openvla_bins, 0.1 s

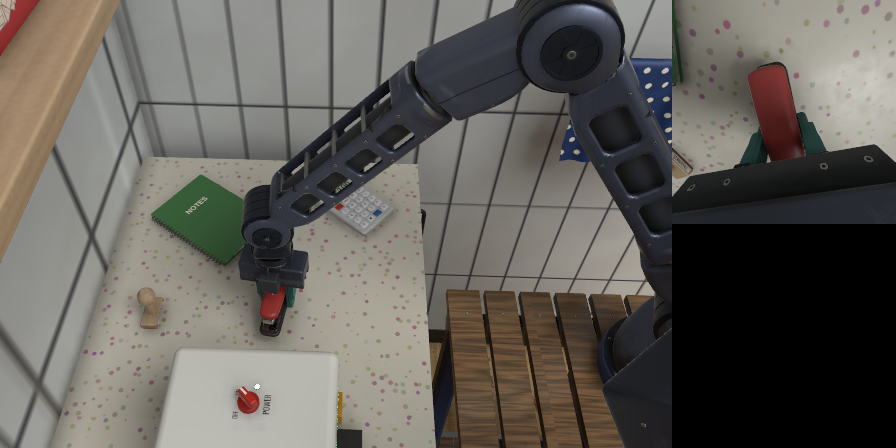R -106 134 1197, 0 65 76, 98 14 -11, 37. Camera 1042, 1 -65 -76

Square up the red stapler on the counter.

126 131 132 128 126 125 1
